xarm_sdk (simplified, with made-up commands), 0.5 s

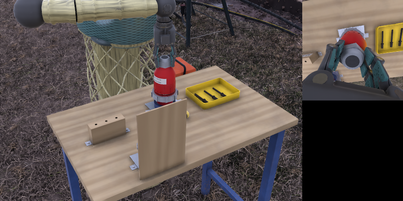R 612 -166 223, 0 0 -100, 50 87 1, 50. Base. Camera 1724 -943 913, -71 45 -54, 55 84 -2
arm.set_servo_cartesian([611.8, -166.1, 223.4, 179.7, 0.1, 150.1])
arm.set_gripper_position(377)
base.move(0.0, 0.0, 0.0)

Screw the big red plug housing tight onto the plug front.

arm.set_servo_cartesian([614.0, -165.1, 222.9, 180.3, -0.3, 92.0])
arm.set_gripper_position(302)
base.move(0.1, 0.0, 0.0)
